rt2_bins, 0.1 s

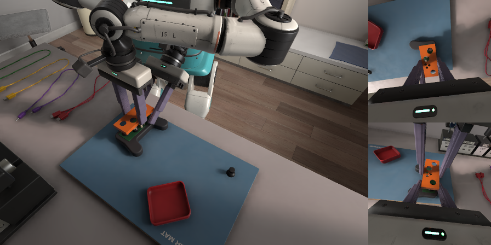R 389 26 783, 73 -28 -62, -37 -93 0, 53. L 420 13 815, 0 0 -100, -35 -94 0, 48. Base. Camera 774 236 1246, -63 -15 -76, -24 97 1

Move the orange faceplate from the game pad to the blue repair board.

0 128 128 128 128 128 128 150 130 133 136 128 128 128 179 128 128 128
